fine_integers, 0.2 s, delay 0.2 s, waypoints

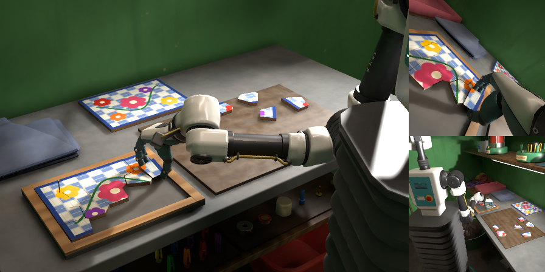R 480 -348 885, 12 -13 -98, 68 -72 17, 46, tips 14 15 124, 24 76 125, 7 77 125, -10 43 56, -22 42 51. Base. Camera 446 771 1599, -6 -87 -49, -100 8 -1
48016,-34767,88533,27659,10982,909,4618,1393,1547,12401,2394,7591,12528,727,7740,12528,-981,4302,5609,-2164,4163,5068,0,0,0

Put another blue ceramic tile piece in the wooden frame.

48016,-34833,88579,27764,11004,894,5114,1386,1198,12411,2372,7917,12538,717,8076,12550,-998,4288,5590,-2126,4163,5062,4,-22,6
